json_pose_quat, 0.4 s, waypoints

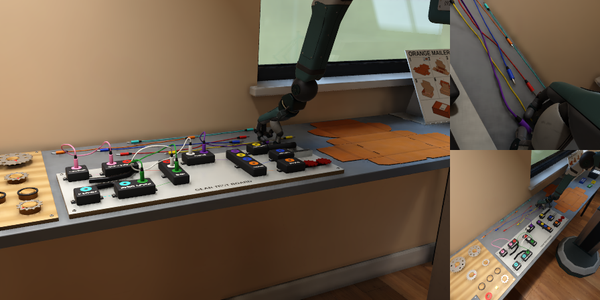R 258 -567 -2, -3 -9 -100, 38 -92 7, 7, tips 18 31 107, 18 63 108, 6 43 74. Base. Camera 873 693 426, -33 -89 -31, -94 34 2
{"arm": {"position": [0.258, -0.567, -0.002], "rotation": [0.040, 0.980, 0.193, -0.023], "gripper": 0.007, "thumb": [0.018, 0.031, 0.107], "index": [0.018, 0.063, 0.108], "middle": [0.006, 0.043, 0.074]}, "base": [0.000, 0.000, 0.000]}

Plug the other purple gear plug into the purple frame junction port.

{"arm": {"position": [0.259, -0.568, -0.005], "rotation": [0.046, 0.979, 0.196, -0.019], "gripper": 0.001, "thumb": [0.018, 0.036, 0.107], "index": [0.019, 0.054, 0.108], "middle": [0.006, 0.043, 0.075]}, "base": [-0.001, 0.000, -0.001]}
